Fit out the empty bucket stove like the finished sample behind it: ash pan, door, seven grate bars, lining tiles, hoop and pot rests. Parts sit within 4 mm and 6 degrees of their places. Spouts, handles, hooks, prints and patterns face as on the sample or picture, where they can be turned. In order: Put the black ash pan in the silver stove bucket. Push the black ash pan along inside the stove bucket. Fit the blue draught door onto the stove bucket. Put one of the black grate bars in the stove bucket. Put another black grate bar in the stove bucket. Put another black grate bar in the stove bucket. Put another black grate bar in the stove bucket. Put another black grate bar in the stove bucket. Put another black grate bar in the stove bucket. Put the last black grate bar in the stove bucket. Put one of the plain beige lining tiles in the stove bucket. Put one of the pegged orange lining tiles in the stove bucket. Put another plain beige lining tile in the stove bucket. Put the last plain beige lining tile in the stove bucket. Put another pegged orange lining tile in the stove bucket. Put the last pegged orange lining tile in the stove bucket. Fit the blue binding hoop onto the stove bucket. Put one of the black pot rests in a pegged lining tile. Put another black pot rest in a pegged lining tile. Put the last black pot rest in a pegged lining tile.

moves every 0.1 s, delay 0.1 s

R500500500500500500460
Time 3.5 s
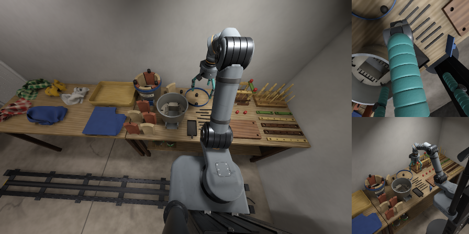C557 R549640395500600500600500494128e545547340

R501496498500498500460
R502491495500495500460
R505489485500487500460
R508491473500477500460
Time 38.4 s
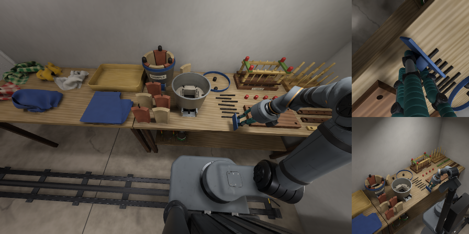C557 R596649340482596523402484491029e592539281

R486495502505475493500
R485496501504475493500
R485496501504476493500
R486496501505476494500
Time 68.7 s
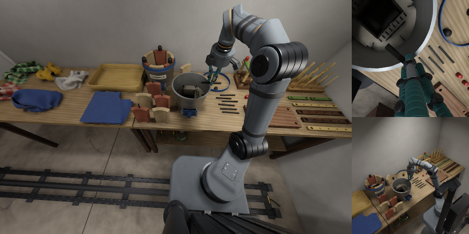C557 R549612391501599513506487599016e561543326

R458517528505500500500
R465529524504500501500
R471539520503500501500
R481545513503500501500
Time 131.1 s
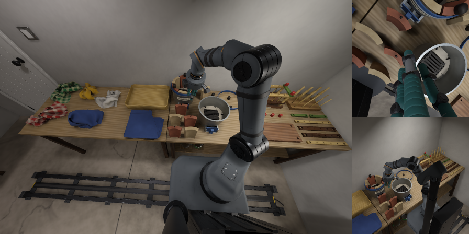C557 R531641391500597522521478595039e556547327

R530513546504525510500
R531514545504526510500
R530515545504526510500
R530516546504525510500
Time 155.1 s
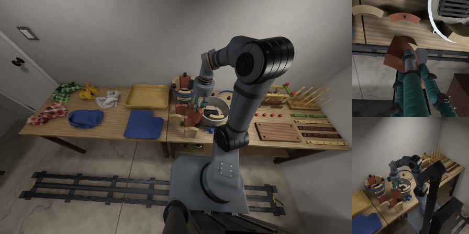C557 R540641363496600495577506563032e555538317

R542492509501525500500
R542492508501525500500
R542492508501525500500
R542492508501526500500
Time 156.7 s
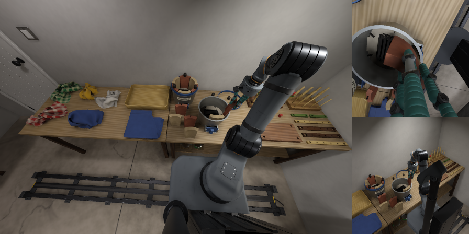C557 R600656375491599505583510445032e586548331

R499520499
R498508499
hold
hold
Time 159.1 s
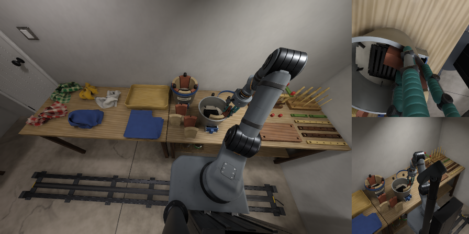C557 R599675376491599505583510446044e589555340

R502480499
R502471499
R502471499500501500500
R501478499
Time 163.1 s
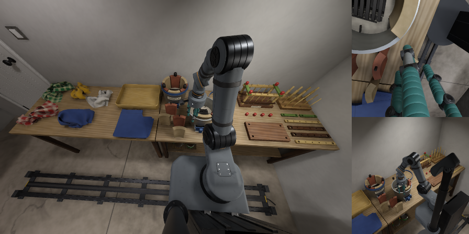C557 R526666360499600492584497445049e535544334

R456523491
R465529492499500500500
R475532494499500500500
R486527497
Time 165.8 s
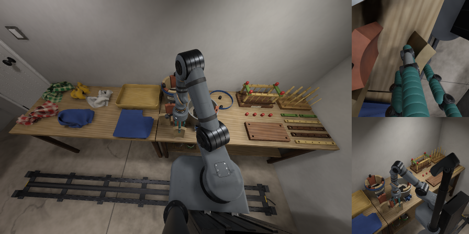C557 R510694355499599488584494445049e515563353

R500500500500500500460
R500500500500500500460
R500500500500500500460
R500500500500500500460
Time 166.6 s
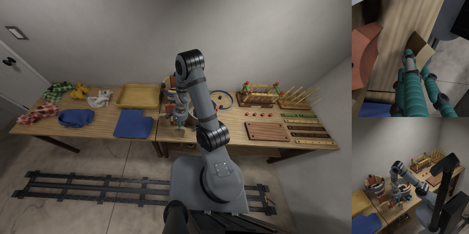C557 R510694355499599488583494445032e515563353

R500498500
R500494500
R500488500
R500483499
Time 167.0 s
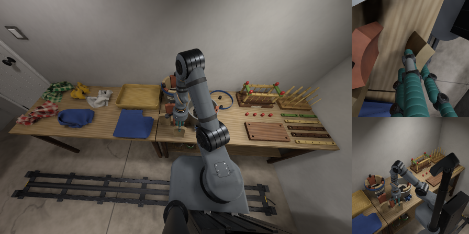C557 R510693355500599489584494445032e516562352

R500483499
hold
R500497500
hold
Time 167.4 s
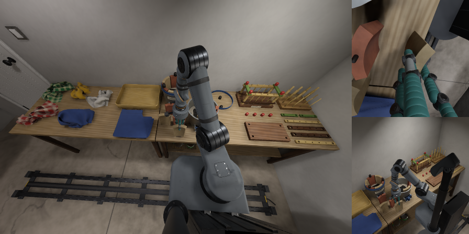C557 R510688355500599489583494445032e517558349

hold
R500491499
R500482500
R501468500
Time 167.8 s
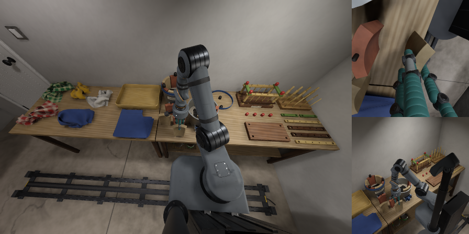C557 R510684355500599489584494445032e518555346

R502457501500501500500
R505450503500503500500
R509448506500504500500
R514448510500506500500
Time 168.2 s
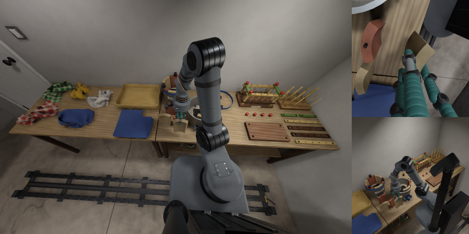C557 R511667356499599489582494443032e524546336

R518451513500508500500
R524456517501510500500
R530462521501512500500
R536469525501515500500
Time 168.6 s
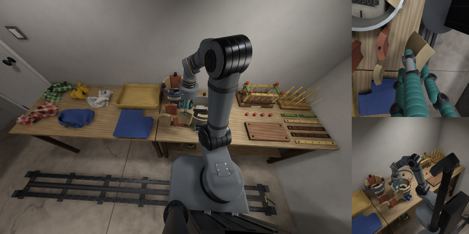C557 R522645363498599490572494431032e537539324

R539477529501517500500
R542484530500518499500
R543490531500519499500
R544493531501519500500
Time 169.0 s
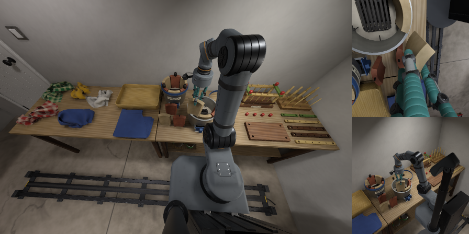C557 R540637376496599490551494414032e546541329

R544493531501519500500
R544492530501519499500
R543493530501519499500
R543493531501518500500
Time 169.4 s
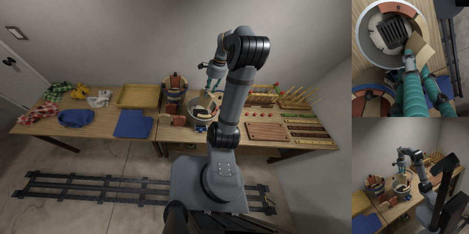C557 R559635389493599492524494403032e556546339

R543494531501518500500
R541504529501517500500
R535518525501515500500
R523534517501510500500
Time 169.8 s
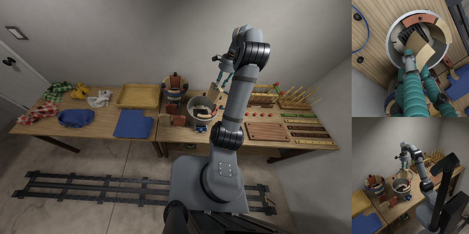C557 R576638401491599494499494400032e567556350

R510545509501505500500
R501548502
R498545500
R498533499
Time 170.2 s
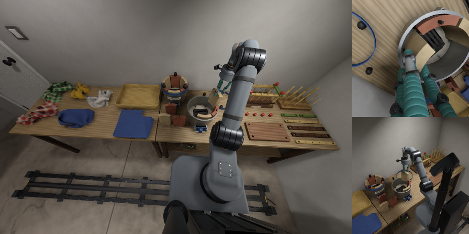C557 R579658404491599495494494400032e570563355

R499520500
R499507500
hold
R499498499
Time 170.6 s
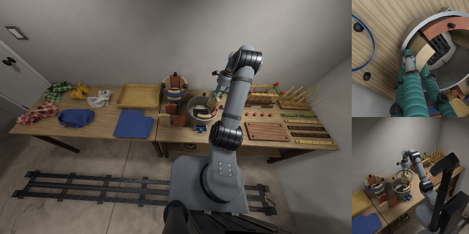C557 R579664404491599495494494400032e570565357

hold
hold
R501502501
R503508501
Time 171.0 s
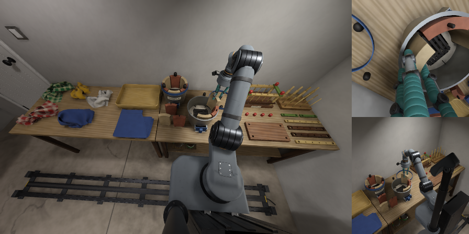C557 R579665404491599495495494400032e570565357

R502514501
R499517499
R497516498
R497513498
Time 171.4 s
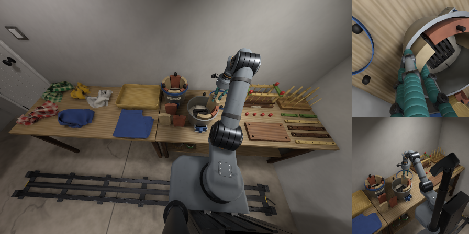C557 R579672404491599495494494400032e571569359

R498509499
R499505499
R499502499
hold
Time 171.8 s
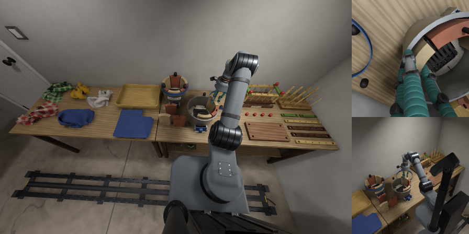C557 R579675404491599495494495400032e570570360

hold
R500501499500500500511
hold
hold
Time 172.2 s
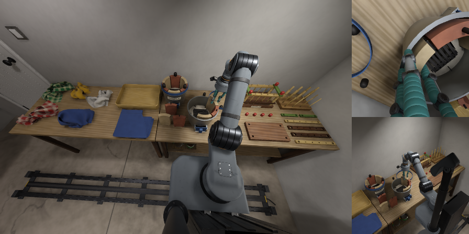C557 R579675404491599495494495400038e570570360

hold
hold
hold
R500496501
R501489501
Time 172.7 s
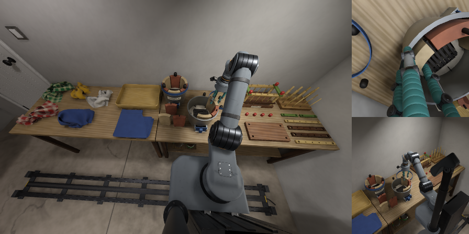C557 R579675404491599495494494400043e571570360

R499479500500499500500
R495467499500498500500
R483465497500495500500
R466474493500490500500
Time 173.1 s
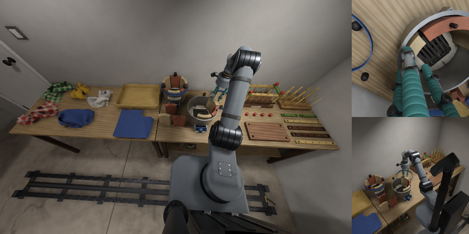C557 R577664404491600496497495400043e569566357

R452487491499486500506
R448496491499484499500
R448503490500485499500
R449507489500485500500
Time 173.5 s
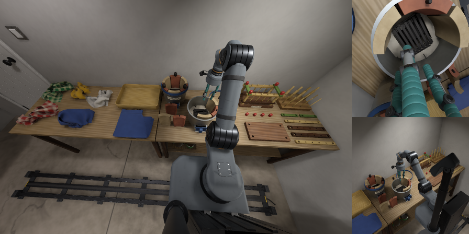C557 R554660399494600494520495402049e553557353

R449509490500485500500
R449510491499485500500
R449510491499485501500
R449511490500485501500
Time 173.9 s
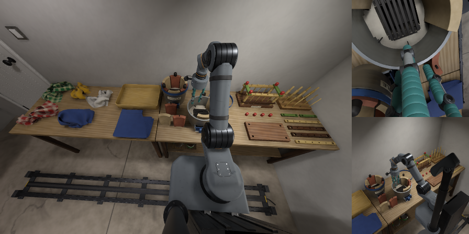C557 R532664395495600492542494409049e540557353

R449510490500485500500
R449510490500485500500
R449510491500485501500
R450511490499485501500
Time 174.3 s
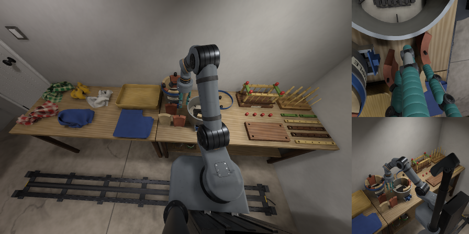C557 R510669391497600491562495421049e525559353

R450513490499485501500
R450514491500485501500
R453517491500486501500
R457520492500487501500
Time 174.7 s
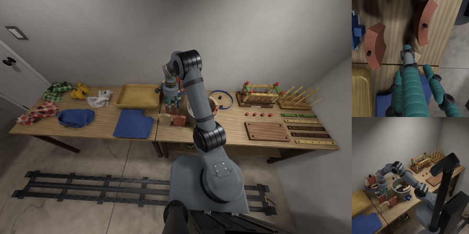C557 R489675387499599489578494437049e510565353

R468521494500491501500
R482518497500495501500
R494511499
R499504500
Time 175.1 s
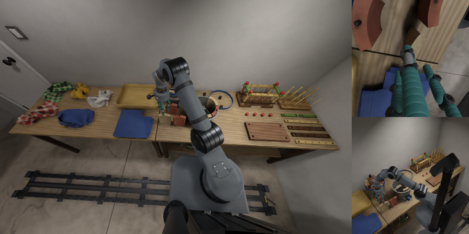C557 R479683385499599488583494445049e502572354

R501501500500500500500
hold
hold
R502509500
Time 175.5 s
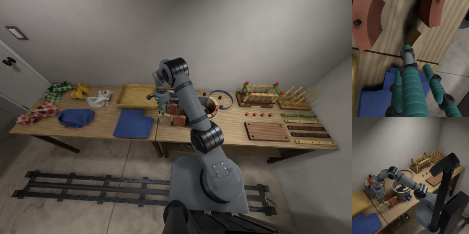C557 R479683385499599488583494445049e502572355

R504517499
R503520499
R501518499
R500514499
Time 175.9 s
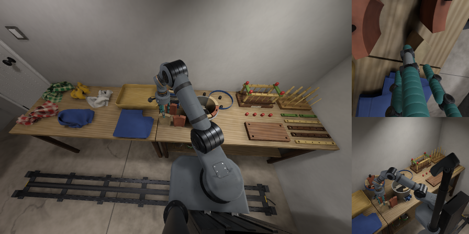C557 R480691385499599488583494445049e501576357

R500511499
R499506500
R499503500
hold
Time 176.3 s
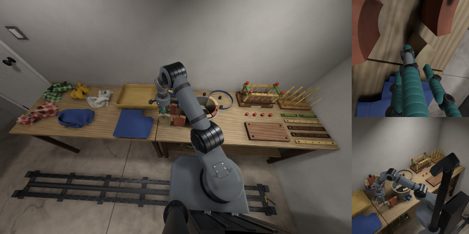C557 R480694385499599488583494445049e501578358

hold
R500500500500500500460
R500500500500500500460
R500500500500500500460
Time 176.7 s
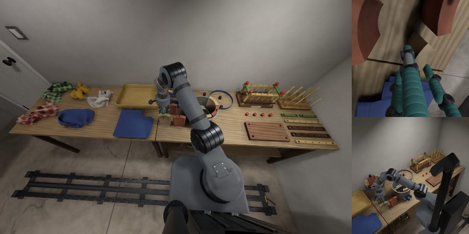C557 R480694385499599488583494445046e501578358

R500500500500500500460
R501500500501500500466
hold
R500500500500500500500
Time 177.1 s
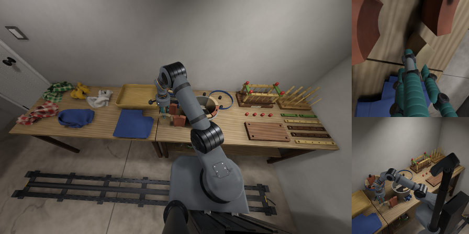C557 R480694385499599489583495445032e501578357

hold
R500499500
R500495500
R500490500
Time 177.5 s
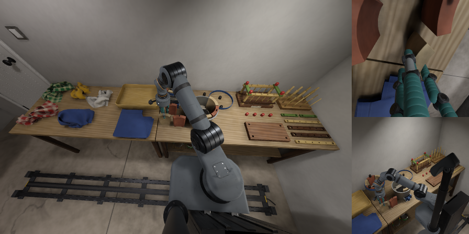C557 R480694384499599489583494445032e501577357

R500484500
R500482500
R500486500
hold
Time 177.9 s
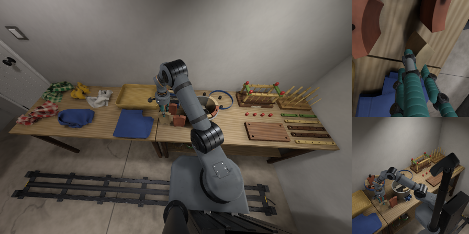C557 R480688385499599489583495445032e502574355

hold
hold
R500491499
R501481499
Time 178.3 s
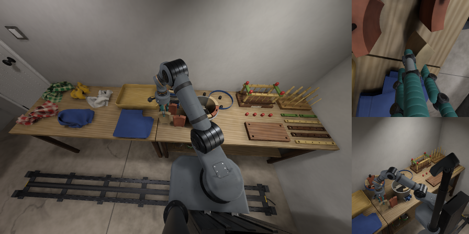C557 R480687385499599489583494445032e502574355

R501467500
R500455500
R500447500
R502445500500499500500
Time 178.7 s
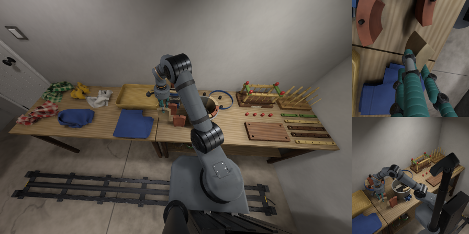C557 R480672385499599489583495445032e504566351

R510447503500494500500
R519452508500489501500
R532466514500483501500
R542481517500477500500
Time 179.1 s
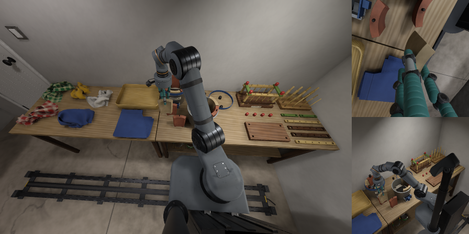C557 R486651387500599490589495455032e510557346

R546490519500475500500
R545493519501474500500
R546494519501474500500
R545494518500474500500
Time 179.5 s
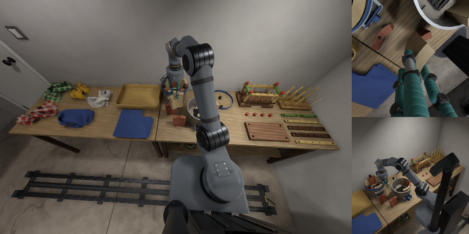C557 R508646396504600492600496497032e524556349

R546494519499474500500
R545495519500475500500
R542504517500476499500
R536516514500479499500
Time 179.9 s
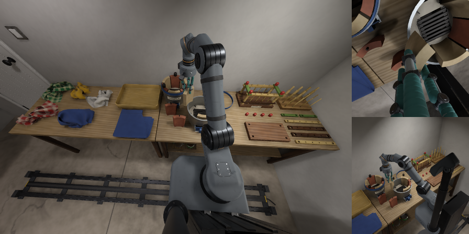C557 R525645403506600493595496530032e532557352

R521531509500487499500
R507540503
R499534499
R498520499
